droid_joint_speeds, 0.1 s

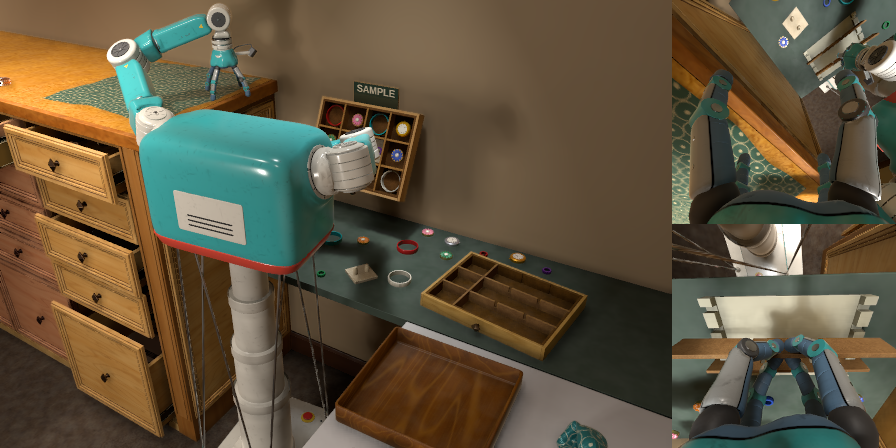R joints 82 0 -95 93 76 -72 75, 251 87 65, 0 0 -100, 80 60 0, 5, tips 0 -9 122, 10 0 123, 0 9 122, -10 0 122. L joints 98 76 -60 106 -63 109 -31, 386 290 461, 0 0 -100, 0 -100 0, 126, tips 0 73 123, 73 0 123, 0 -73 123, -73 0 123. Torso joints 539. Base. Camera -1083 -797 1021, 78 38 -50, 43 -90 -2

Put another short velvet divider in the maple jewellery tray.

[-0.02, 0.68, 0.03, 0.67, -0.06, -0.04, 0.43, 1.00, 0.000, 0.000, 0.000, 0.000, 0.000, 0.000, 0.000, 0.000, 0.000, 0.000, 0.000, 0.000, 0.00, -0.01, 0.00, 0.00, 0.00, 0.00, 0.00, 0.00, 0.000, 0.000, 0.000, 0.000, 0.000, 0.000, 0.000, 0.000, 0.000, 0.000, 0.000, 0.000, -0.001, 0.000, 0.000, 0.00]
